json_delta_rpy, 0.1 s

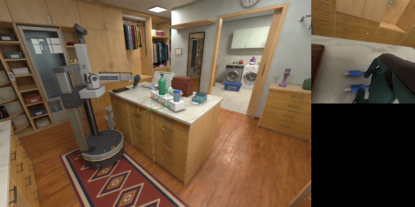R 493 539 903, -33 -4 -94, -12 99 1, 10, tips 17 27 104, 17 69 105, 6 36 86, -9 31 78, -18 32 70. Base. Camera 686 -1610 1475, 7 92 -39, 100 -9 -3

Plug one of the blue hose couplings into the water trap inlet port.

{"arm": {"position": {"x": -1.8, "y": -0.7, "z": -7.0}}}
